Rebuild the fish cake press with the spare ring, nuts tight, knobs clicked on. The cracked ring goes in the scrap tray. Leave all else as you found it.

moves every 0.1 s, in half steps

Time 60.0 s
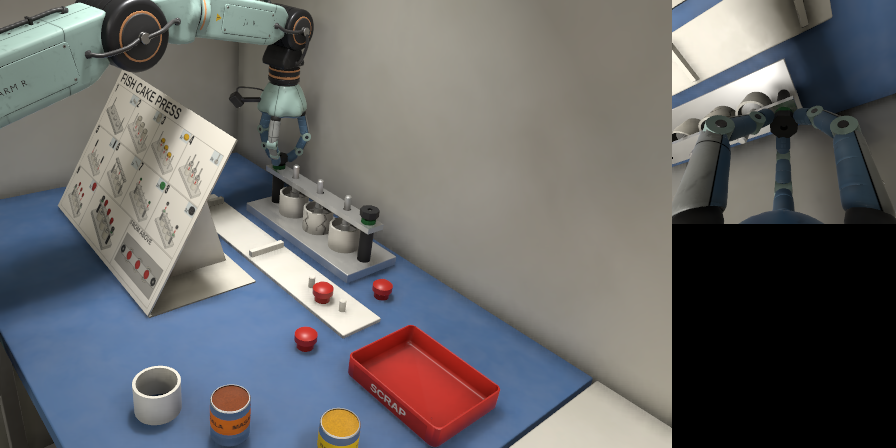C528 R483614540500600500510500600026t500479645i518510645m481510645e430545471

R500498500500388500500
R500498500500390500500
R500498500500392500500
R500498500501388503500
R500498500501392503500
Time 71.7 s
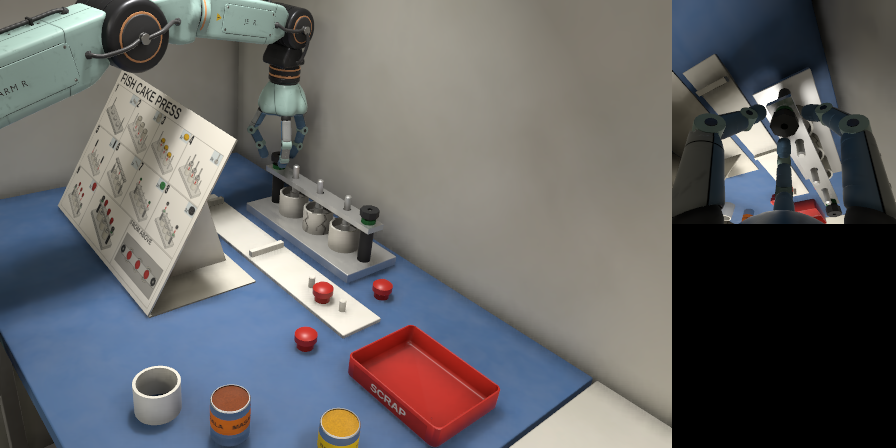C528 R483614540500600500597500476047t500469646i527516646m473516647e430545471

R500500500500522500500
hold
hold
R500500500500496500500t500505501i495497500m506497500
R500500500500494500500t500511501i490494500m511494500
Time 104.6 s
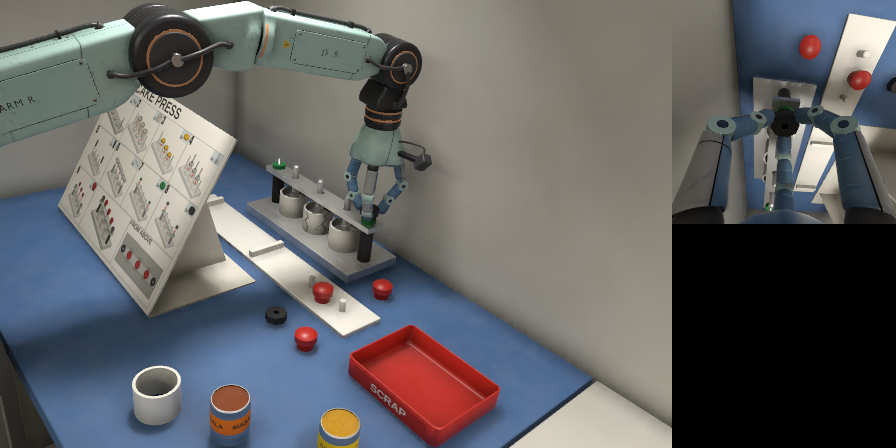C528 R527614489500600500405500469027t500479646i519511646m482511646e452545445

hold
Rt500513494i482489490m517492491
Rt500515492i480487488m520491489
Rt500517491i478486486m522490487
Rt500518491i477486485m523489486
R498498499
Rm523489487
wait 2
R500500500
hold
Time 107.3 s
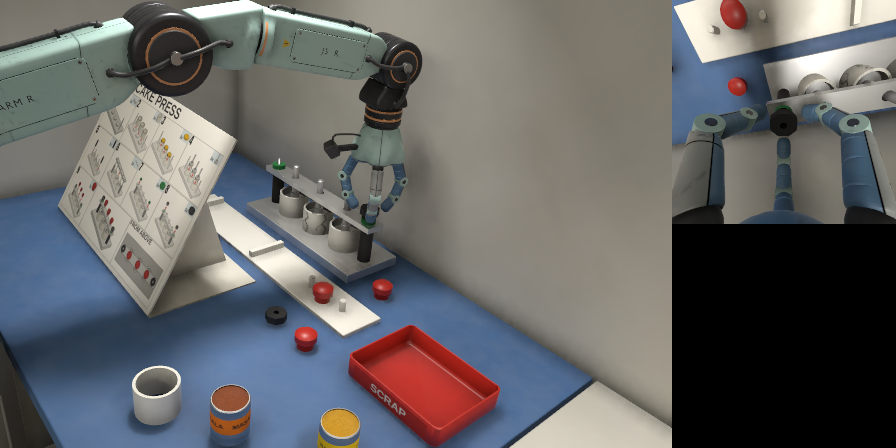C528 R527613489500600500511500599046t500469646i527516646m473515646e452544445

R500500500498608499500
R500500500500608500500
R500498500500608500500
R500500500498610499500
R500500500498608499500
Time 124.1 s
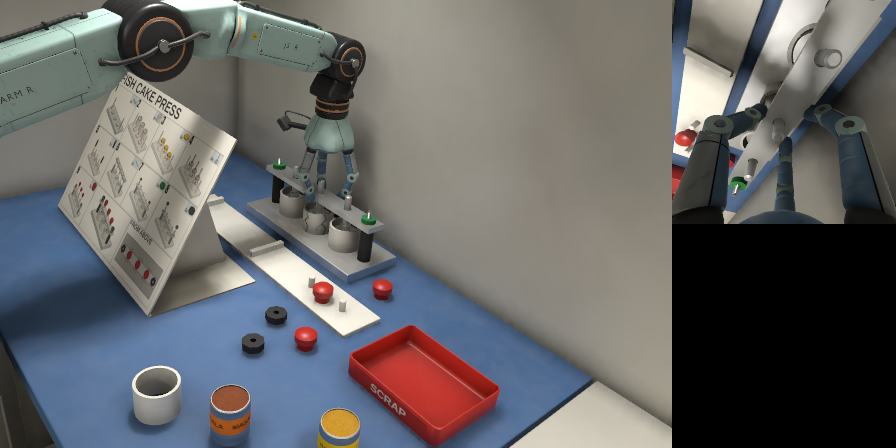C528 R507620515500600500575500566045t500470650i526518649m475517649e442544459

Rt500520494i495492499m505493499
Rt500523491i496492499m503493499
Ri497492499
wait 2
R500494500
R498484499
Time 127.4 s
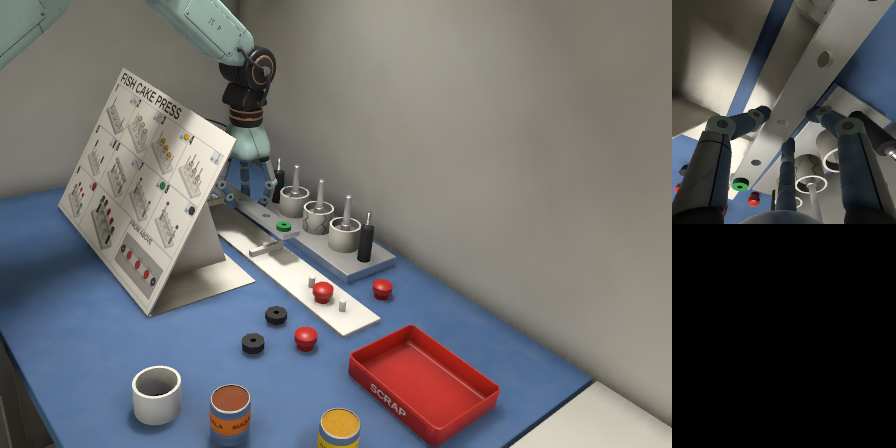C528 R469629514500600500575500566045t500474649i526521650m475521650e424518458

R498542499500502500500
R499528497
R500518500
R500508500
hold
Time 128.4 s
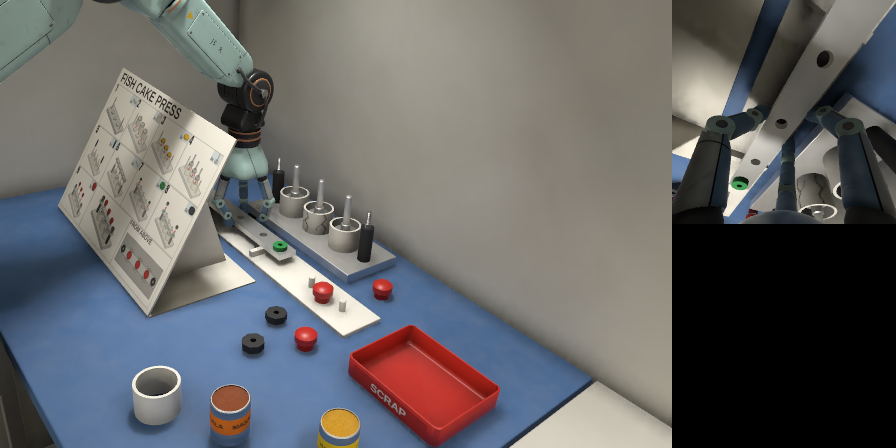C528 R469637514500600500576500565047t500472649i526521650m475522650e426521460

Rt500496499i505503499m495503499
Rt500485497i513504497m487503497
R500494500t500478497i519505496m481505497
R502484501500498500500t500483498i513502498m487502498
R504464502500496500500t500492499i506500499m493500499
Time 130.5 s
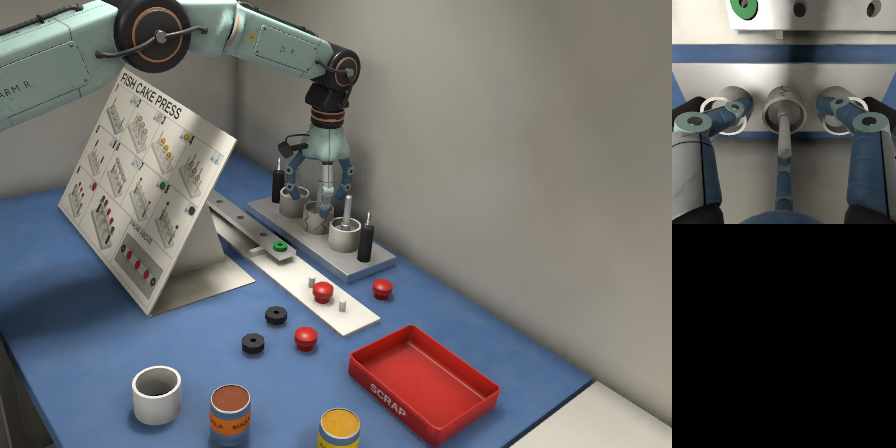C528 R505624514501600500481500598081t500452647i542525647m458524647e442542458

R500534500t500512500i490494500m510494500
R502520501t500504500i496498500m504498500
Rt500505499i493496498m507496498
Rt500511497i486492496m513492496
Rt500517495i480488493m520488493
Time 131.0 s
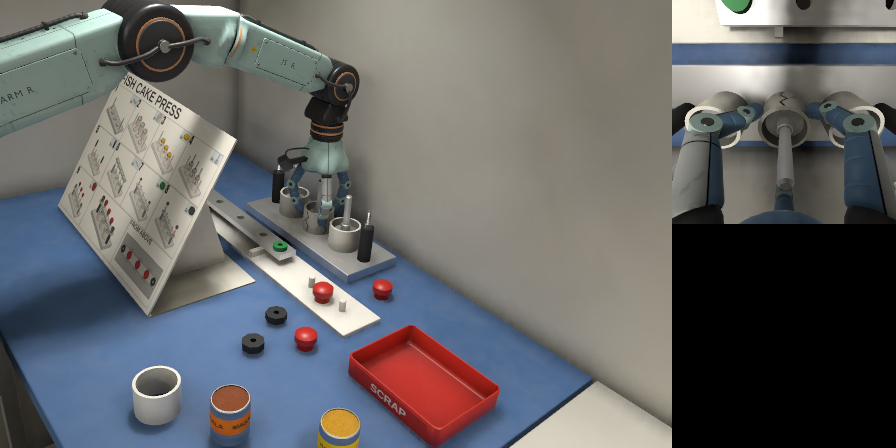C528 R506630514500600500481500598054t500466646i530518646m470517646e442544459

Ri481489493m519489493
R500488500
R500476500
R500470500
R500466500
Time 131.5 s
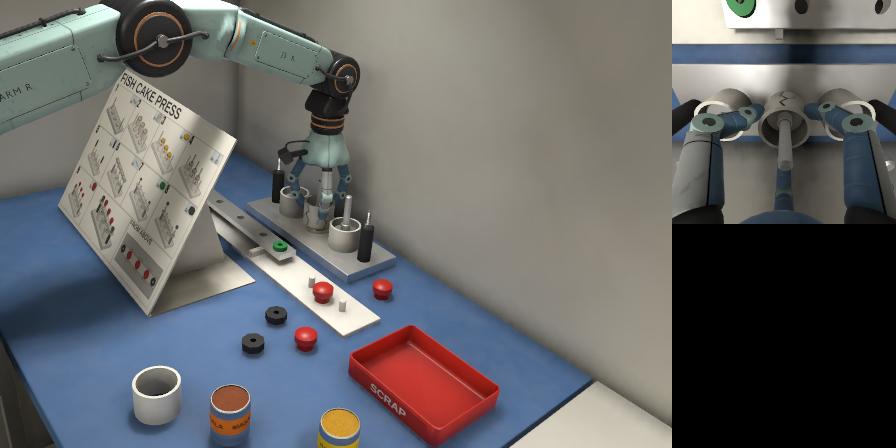C528 R505627514500600500481500598052t500467646i530517646m471517646e442542458

R500456500
R500444500
R500428500
R500422500
R500428500
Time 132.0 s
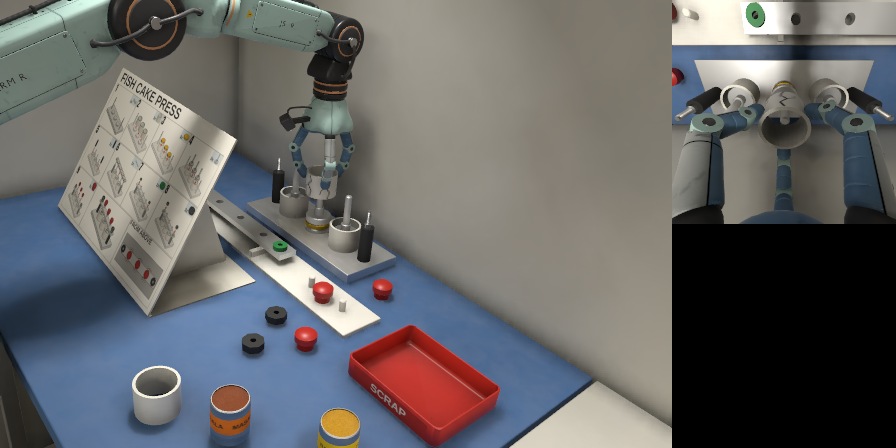C528 R505609514501600500481500598052t500467646i530517646m471517646e440537457

R500444500
R500470500
hold
R500500500
hold
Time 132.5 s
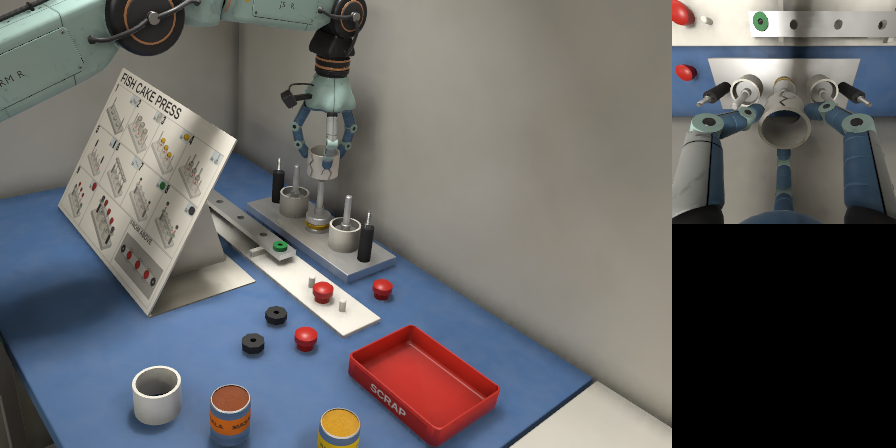C528 R505602514500600500481500598052t500467646i530517646m471517646e440536457

hold
hold
R507488483500504500500
R516478461500506500500
R526488431500512500500
R535506404499516502500
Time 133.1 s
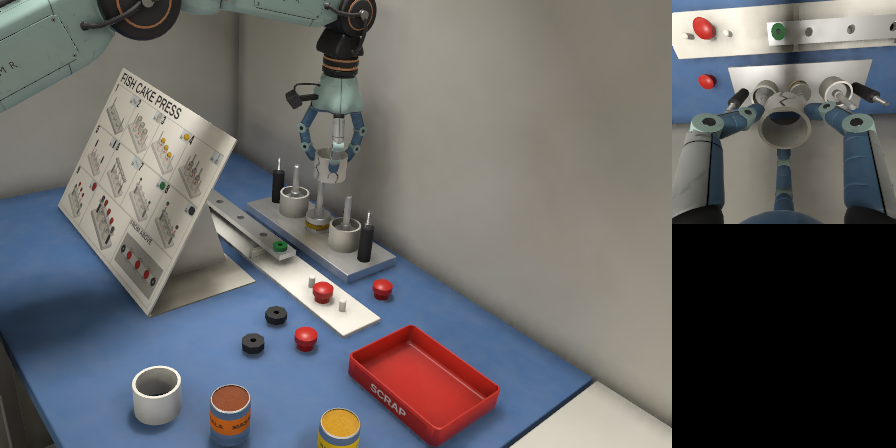C528 R510599503500600500488500599052t500467646i530517646m471517646e440530452

R539516395499518502500
R542522392500518500500
R541524394498518499500
R541524394498518499500
R540524396500518500500
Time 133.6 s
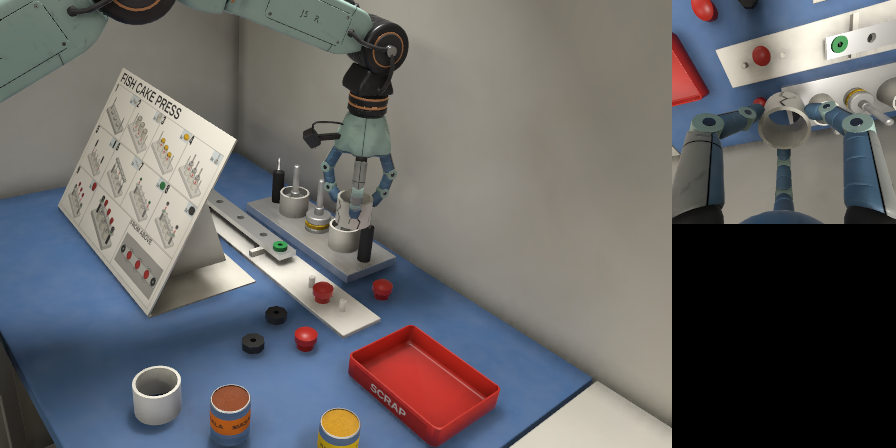C528 R521606473500600500505500600052t500467646i530517646m471517646e445522437

R541524394500520500500
R540524391498520499500
R541524394498518499500
R541524394498518499500
R542524392500518500500m519491493
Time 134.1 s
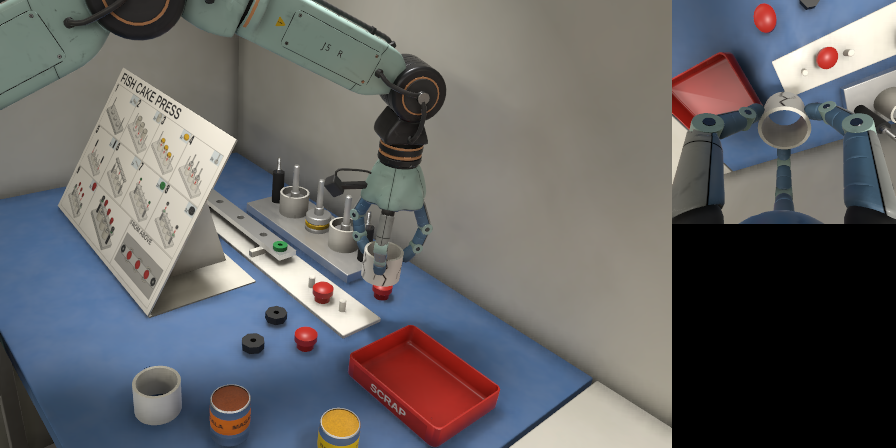C528 R532613443500600500523500597052t500467646i530517646m471517646e451523424

R542524392500518500500
R540528396498518499500
R538542401498518499500
R533558414500516500500
R522570440500510500500
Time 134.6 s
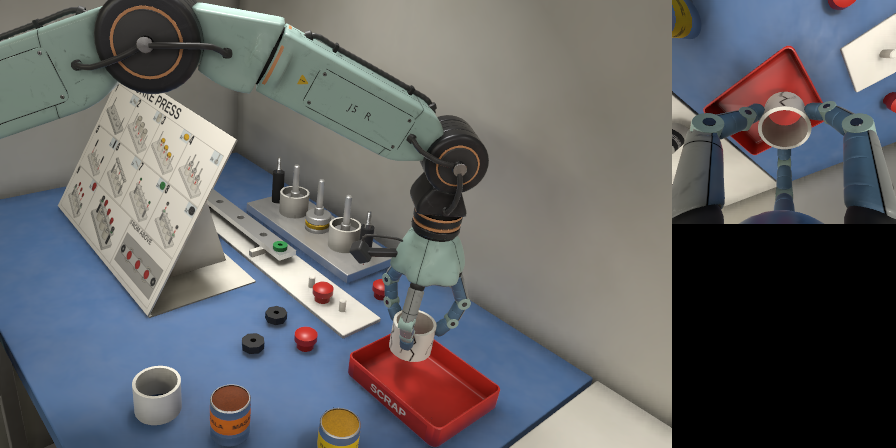C528 R542625417499600500538500592052t500467646i530517646m471517646e460533411

R513570469499506497500
R505552489
R499532497
R500514500
hold
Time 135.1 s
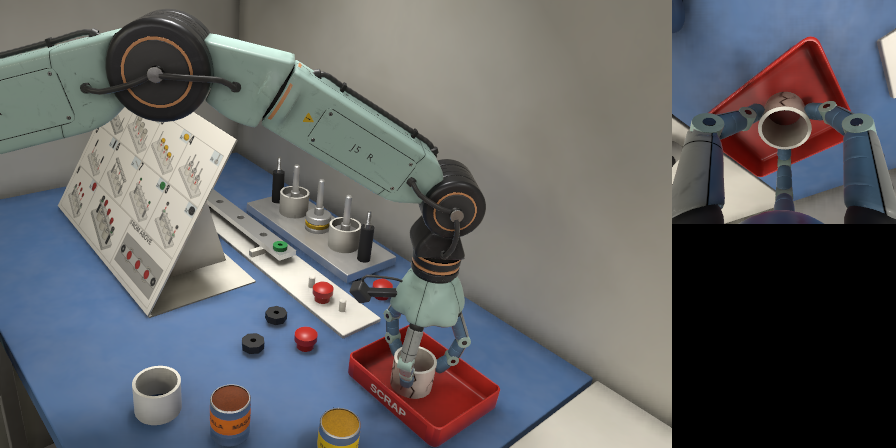C528 R543635414500600500540500592052t500467646i530517646m471517646e463540409

hold
R499500502t500511496i485492495m514492495
R499498502t500504499i495497499m505497499
Rt500499500i501501500m499501500
R500498500t500497500i503502500m497502500
R500494500t500495500i504502500m496502500
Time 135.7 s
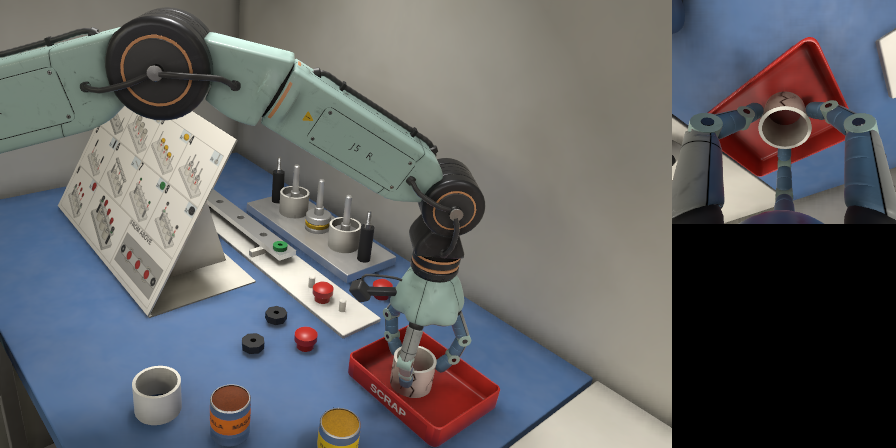C528 R543634414500600500540500592057t500464646i532519646m469519646e462539410

R500484500t500484500i512507500m487507500
R498466499t500487500i510506500m489506500
R491450496500498500500m492504500
R463448491500492500500
R433456485499486502500
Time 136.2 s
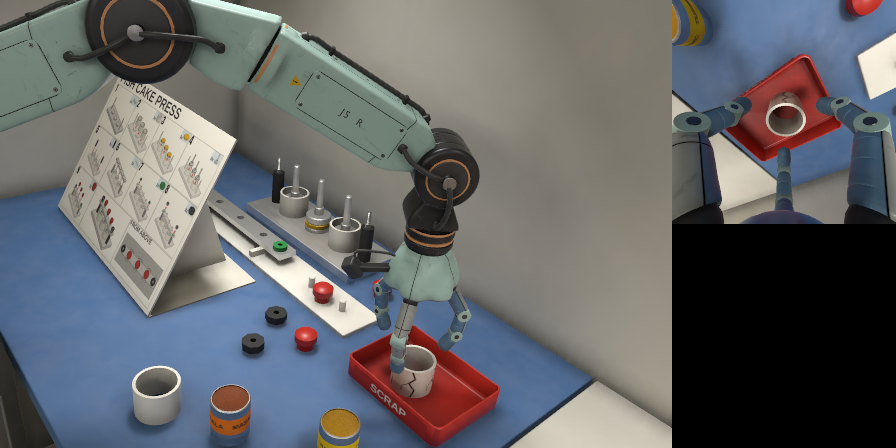C528 R540625413501600500537500593082t500451646i542525646m458524646e458530409

R408470477499482502500
R396488475500478500500
R392498473501476503500
R392500473501478503500
R391500475499478502500
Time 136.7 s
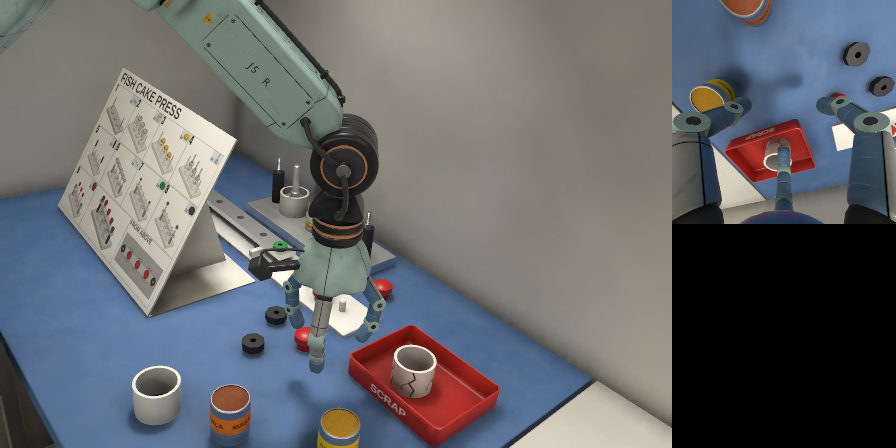C528 R509621406501600500516500599082t500451646i542525646m458524646e442507407

R390502474499478502500
R390502474499478502500
R392502473499478502500
R394502474499478502500
R391504475499476502500
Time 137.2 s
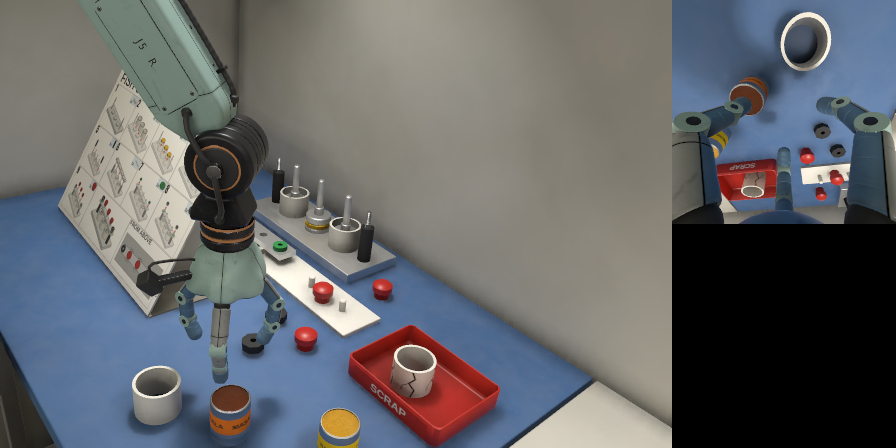C528 R479622399501600500494500600082t500451646i542525646m458524646e425493405

R397510477499478502500
R403518478501480503500
R435526484501486503500
R467532491499494502500
R489522495
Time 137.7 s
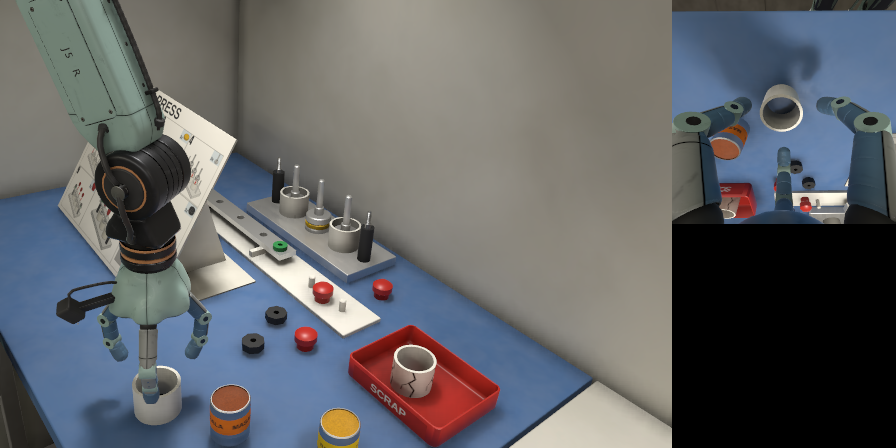C528 R460628395500600500481500598082t500451646i543525646m458524646e418489404

R496508498
hold
hold
R502500501
hold
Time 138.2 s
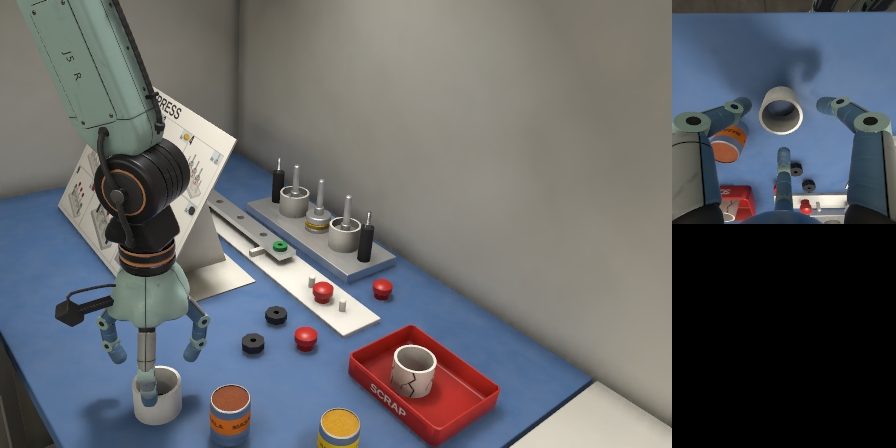C528 R460629395500600500481500598082t500451646i543525646m458524646e419490404

hold
hold
R503518497t500512500i490494500m510494500
R509536495
R508534497t500512500i490494500m510494500
R503522499t500510500i490494500m509495500
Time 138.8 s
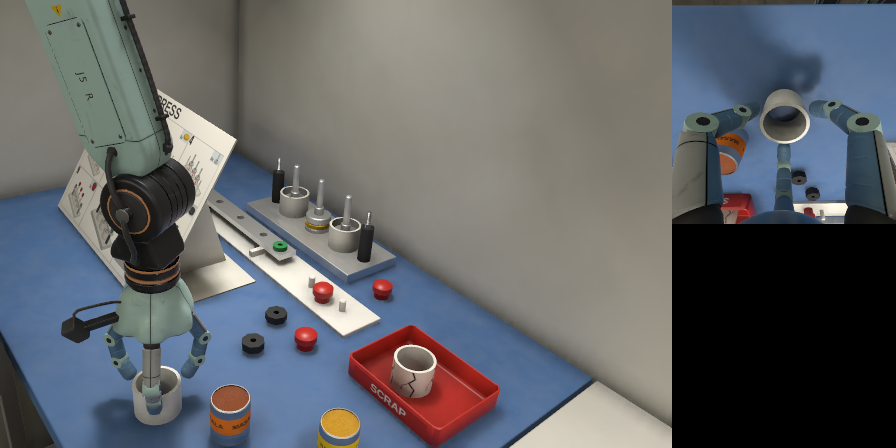C528 R461634394500600500481500598064t500461646i535520646m466520646e425493403

R498508499t500504499i495497499m505497499
R498502499t500509498i488493497m511494497
Rt500514495i482489493m518490493
R500496500t500515495i482489493m518490493
R500474500i482489493
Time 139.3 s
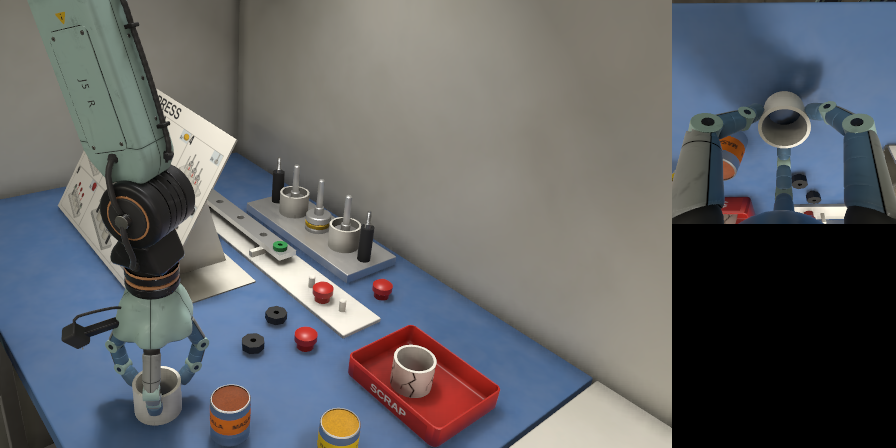C528 R461635394500600500481500598052t500466646i530518646m471517646e426493403

R499444502t500514496
R503412503
R507392509
R523394529
R542408552
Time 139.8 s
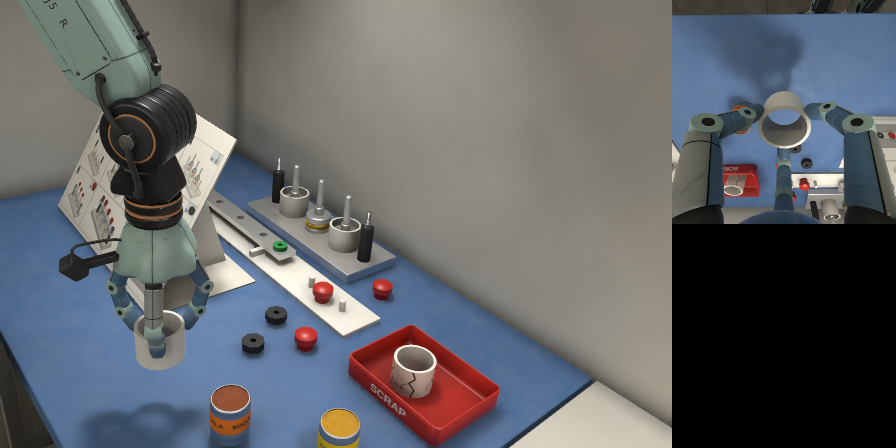C528 R463612397501600500481500598052t500467646i530518646m471517646e406484405

R560438574499498502500
R571466590
R577482596
R577488598
R576492600
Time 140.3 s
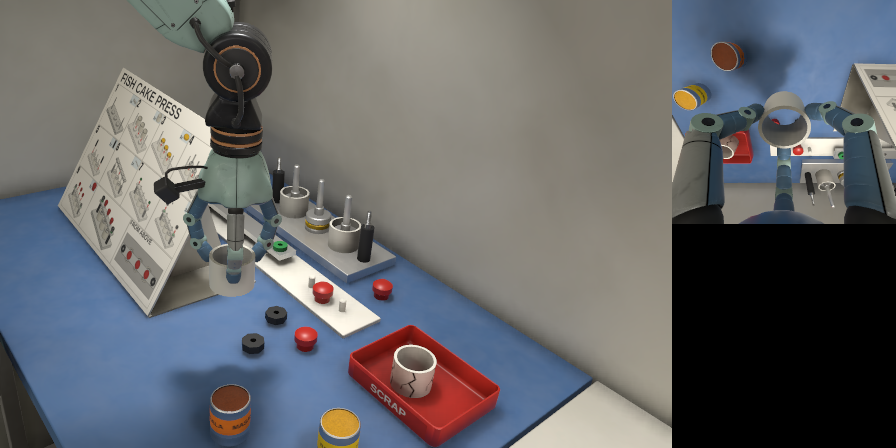C528 R482601421500600499481501598052t500467646i530518646m471517646e413487412

R569492600
R560492607
R549494613
R537494617
R526492621
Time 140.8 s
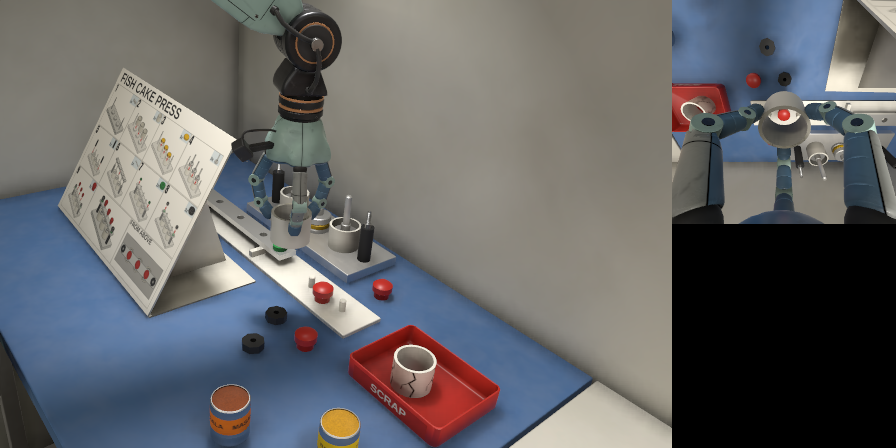C528 R497599450499600499481501598052t500467646i530518646m471517646e425497423

R518492624
R515494623
R514496620
R515494621
R514494618i483488493
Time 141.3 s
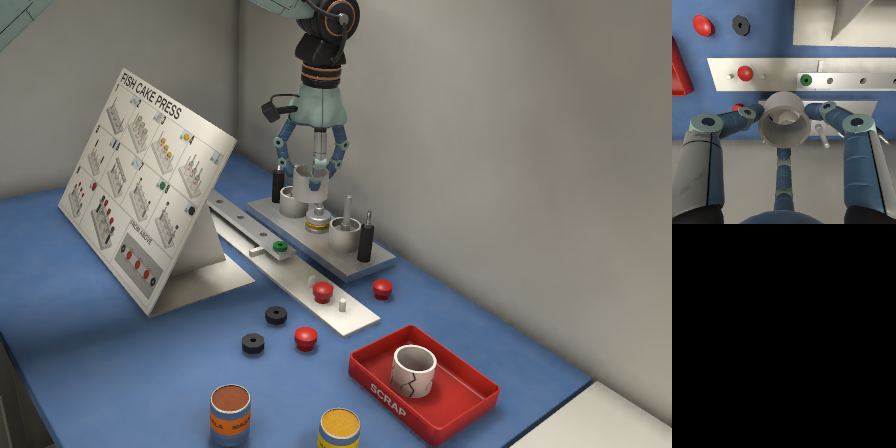C528 R502597484500600499481501598052t500467646i530518646m471517646e432509439

R514500620
R513520616
R513546600
R509580568
R505600535
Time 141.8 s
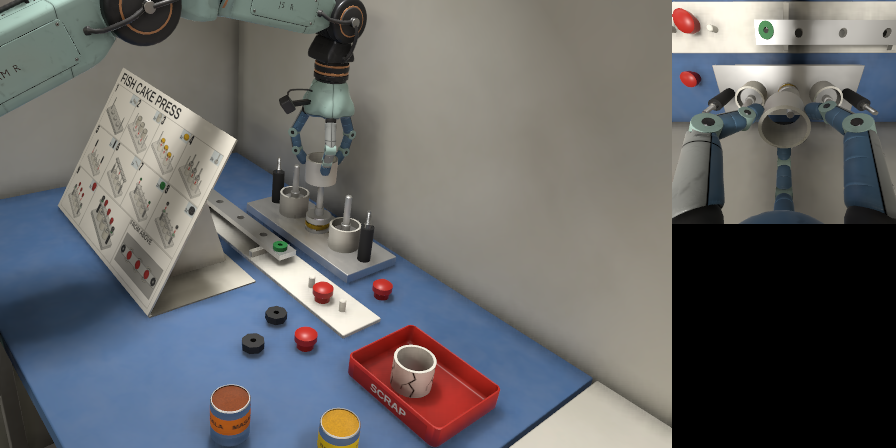C528 R505606512499600499481501598052t500466646i530517646m471517646e440534456

R503592514
R501566503
R501536498
hold
hold
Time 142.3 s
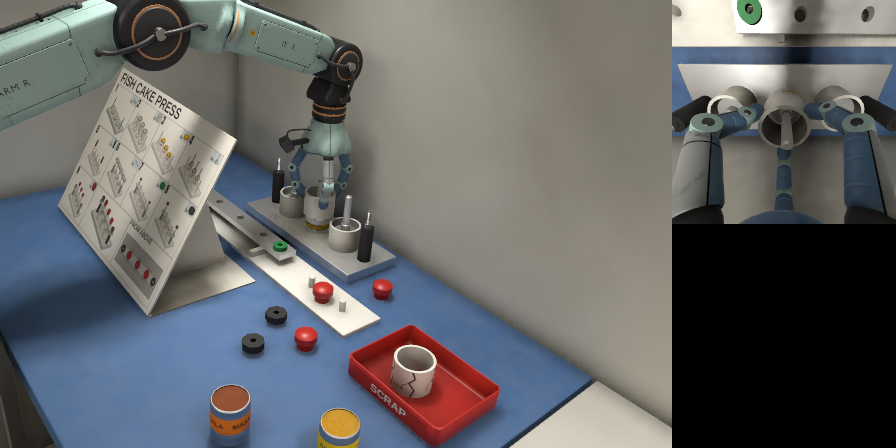C528 R505621514500600500481500598052t500466646i530517646m471517646e442540458

hold
hold
R499502502
R498506504
R498508504m516490494
R499510502
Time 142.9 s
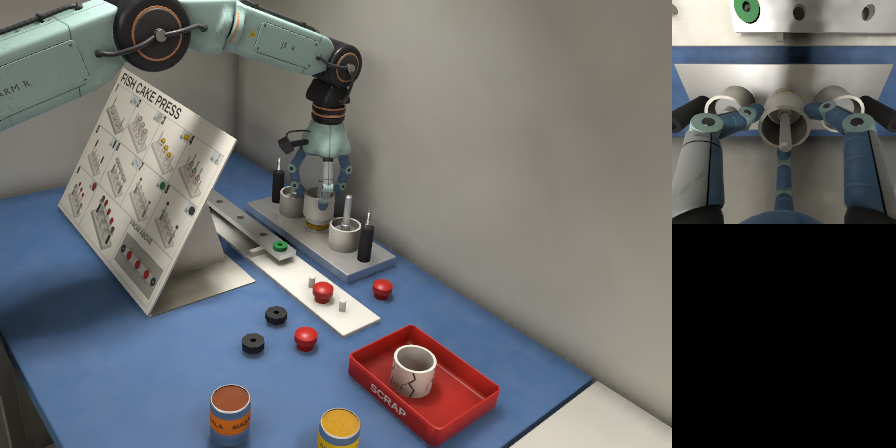C528 R505622514500600500481500598052t500466646i530517646m471517646e442541458

R499512502
R500512500
R500510500
R500510500
R500510500
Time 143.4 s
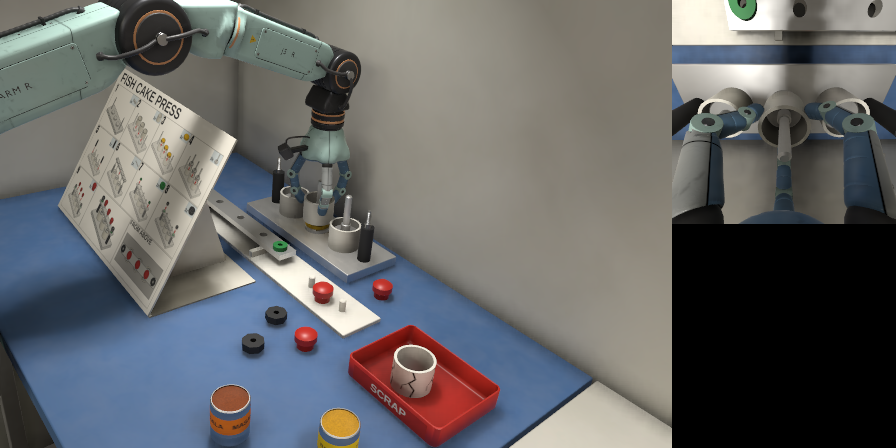C528 R505625514500600500481500598052t500466646i530517646m471516646e442542458

R500510500
R500510500
R500510500
R500510500
R500510500
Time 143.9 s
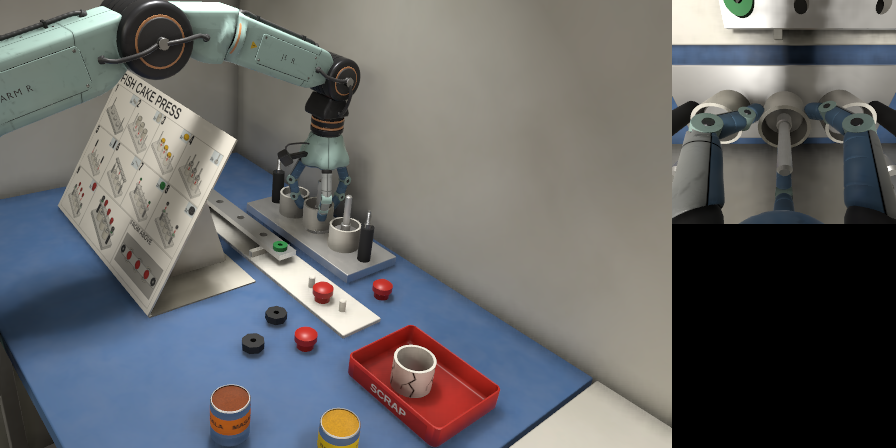C528 R505628514500600500481500598052t500466646i530517646m471516646e442544459

R500510500
R500512500
R500510500
R500506500
hold
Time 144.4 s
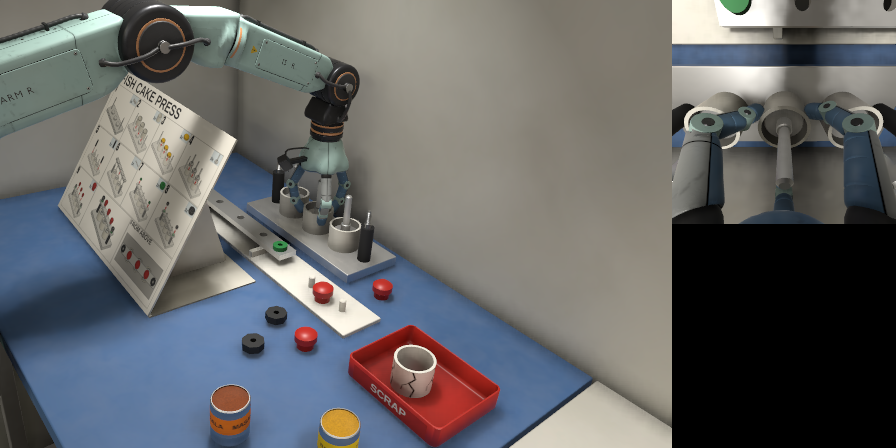C528 R505630514500600500481500598052t500466646i530517646m471516646e442545459

hold
Rt500508498i490493497m509494498
R500502500t500501500i499499500m501499500
Rt500498500i502501500m498501500
R500502500t500496500i503502500m497502500
R500496500t500491500i508504500m492505500
R500486500t500490500i508505500m491505500
R497466501498502499500t500493500i506503500m493504500
R491452507498510499500i502502500
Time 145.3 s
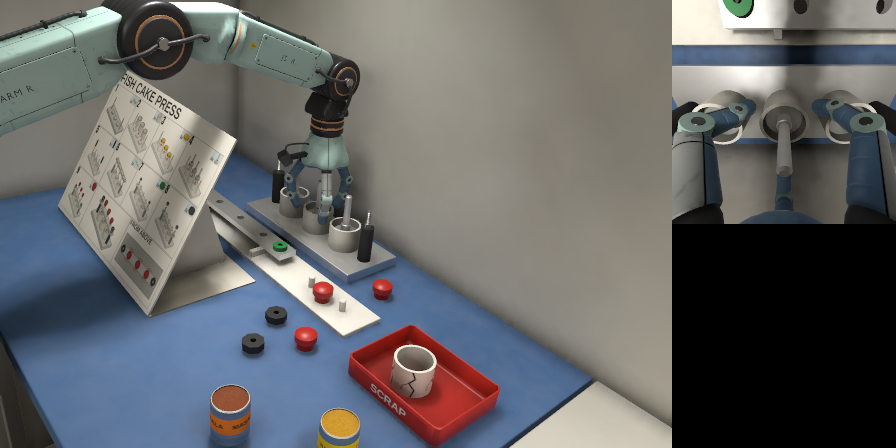C528 R505627514500600500481500598073t500455646i539522646m462522646e442543459

R466462521500532500500
R439484529500556500500
R410498519498576499500
R394508500498588499500
R388514484500592500500
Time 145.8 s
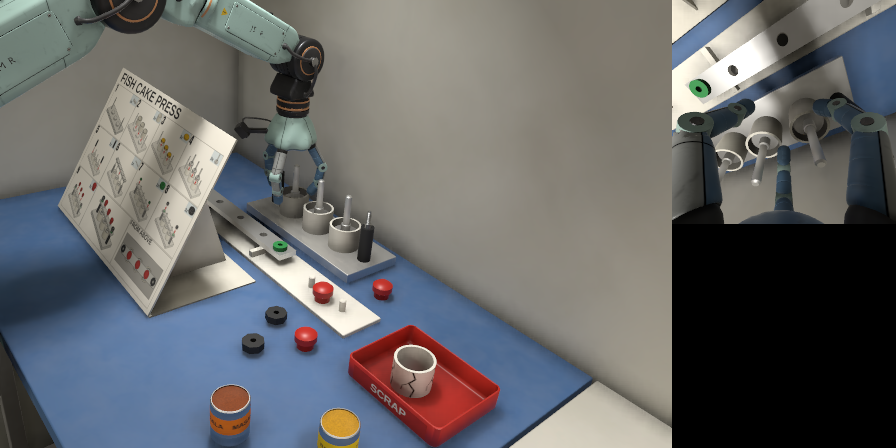C528 R489622519500600499529501596074t500455646i539523646m461522646e431527460

R398522476500584500500
R430532480500558500500
R465538490499530502500
R486524497499512502500
hold
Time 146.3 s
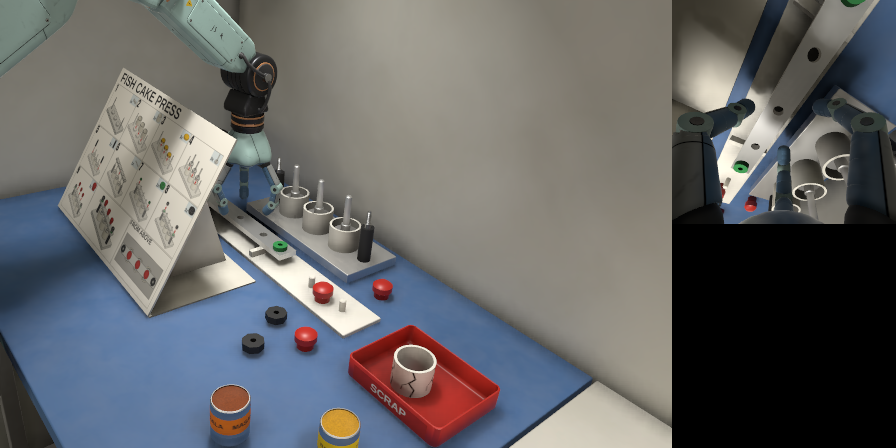C528 R470630515500600500575500566074t500455646i539523646m461522646e425519459

R500500500
hold
hold
hold
R500512500t500502500i497498500m503499500
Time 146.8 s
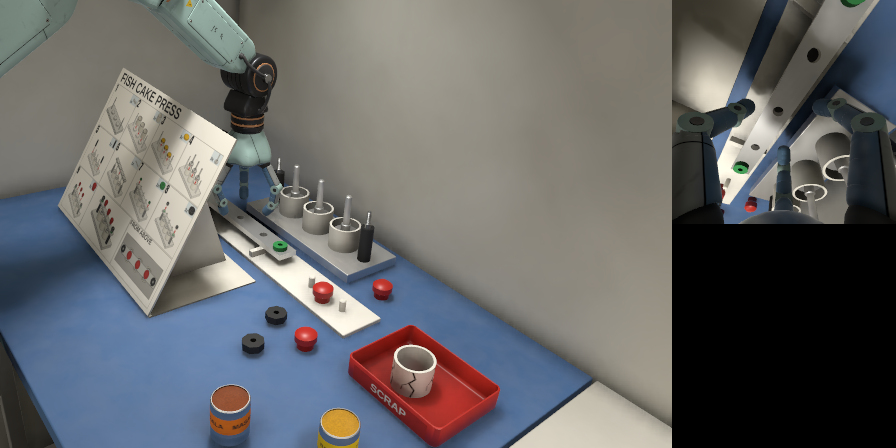C528 R470631515500600500575500566074t500455646i539523646m461522646e425519459

R498526499500502500500t500510499i488493498m512493498
R498532499t500503500i496497500m504498500
R500528500t500512498i486492497m514492497
R501518498t500498501i504502502m496502502
Ri504502501
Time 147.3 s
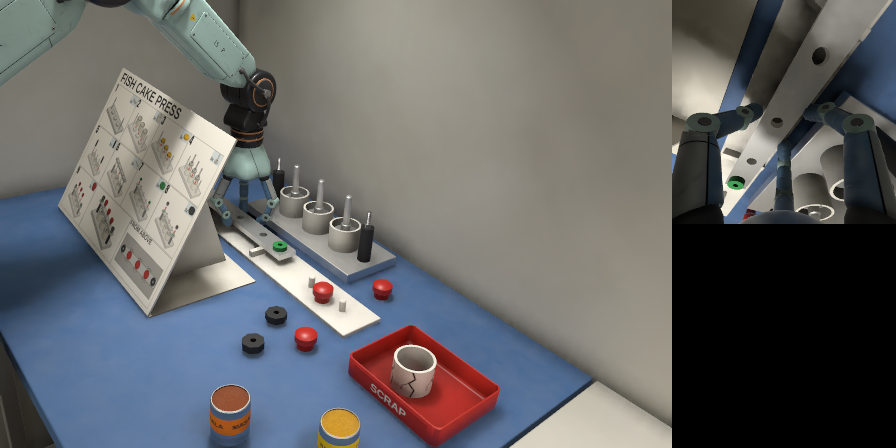C528 R470637515500600500576500565055t500463646i530517646m470518646e426522461

Ri508504502m492504502
Rm496502500
Rt500511500i492495500m509495500
Rt500510502i494497502m506497502
Rt500510502i494497502m506497502
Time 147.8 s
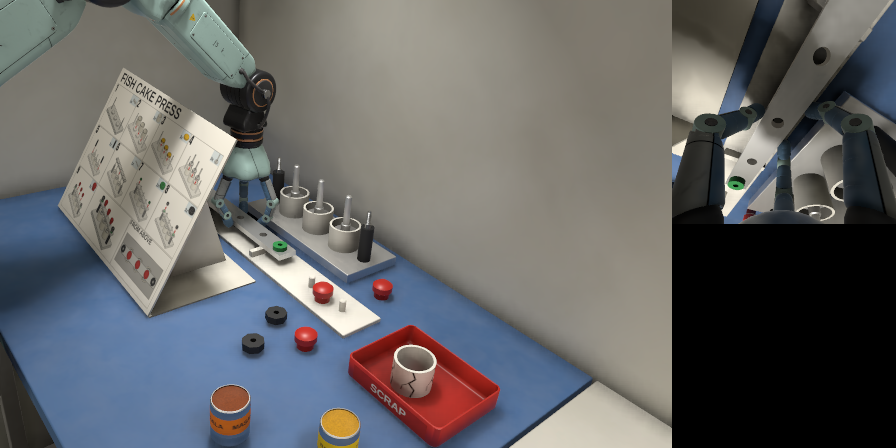C528 R470637515500600500576500565053t500467647i530517647m470518647e426522461

Rt500510501i493496501m507496501
Rt500512500i492495500m508495500
Rt500514498i491494499m508494499
Ri492493499m508492499
Ri494492498
Ri496492498m505492498
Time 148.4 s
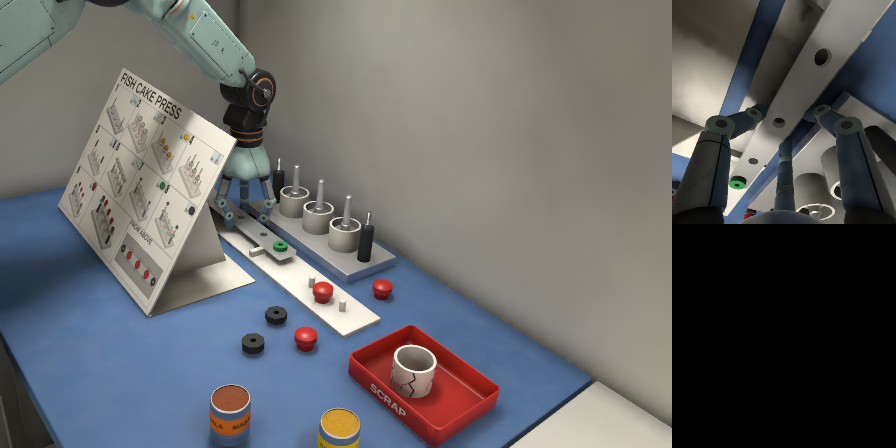C528 R470637515500600500576500565045t500470650i525517650m474517650e426522461

Rm504492498
Ri498493499m503492499
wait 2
R501482503
R502460501
R508436501
R517420500
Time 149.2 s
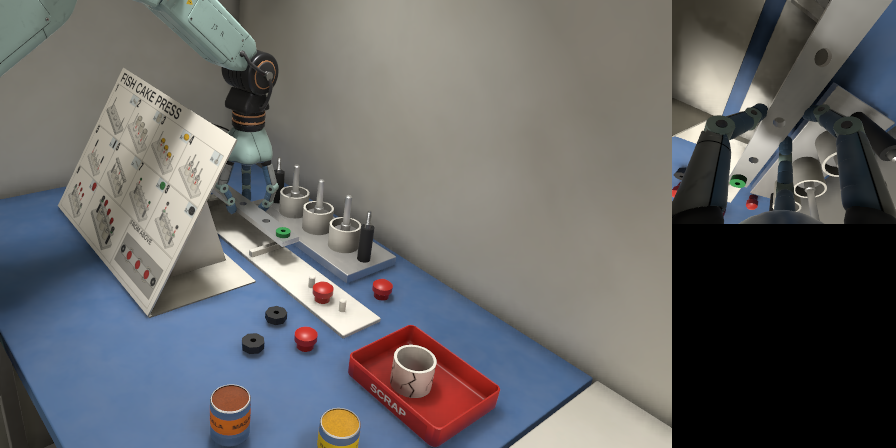C528 R471627515500600500576500565045t500470650i526517650m474517650e425519459

R536416502
R553424502
R568438502
R579454502
R585466502500498500500
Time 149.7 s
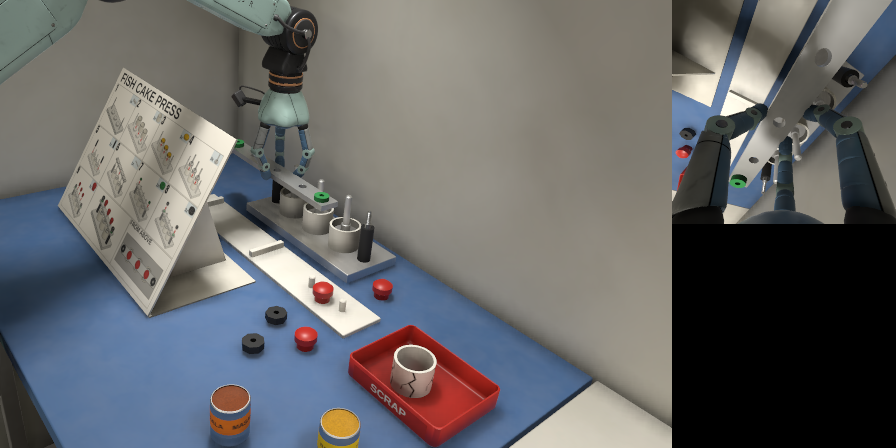C528 R488610515500600500576500565045t500470650i526518650m474517650e429520456

R587472503
R583482504500500500500
R570494503
R547510502
R523520501
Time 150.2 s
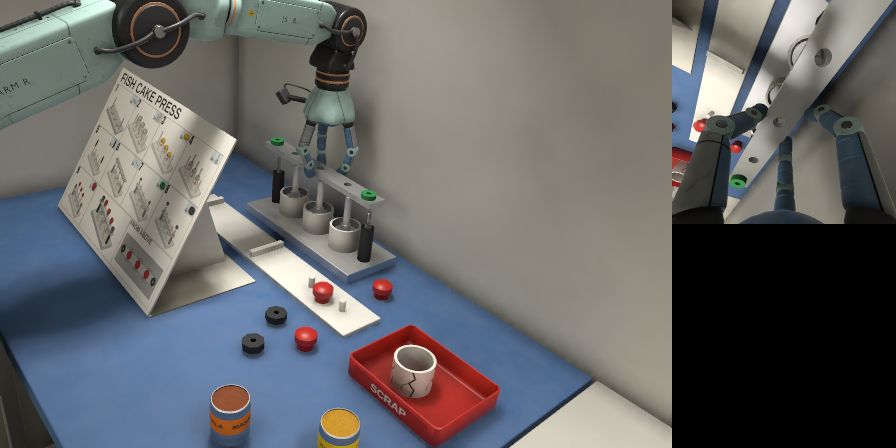C528 R505608516499600500575501566045t500470650i526517650m474517650e441540458

R508514501
hold
hold
hold
hold
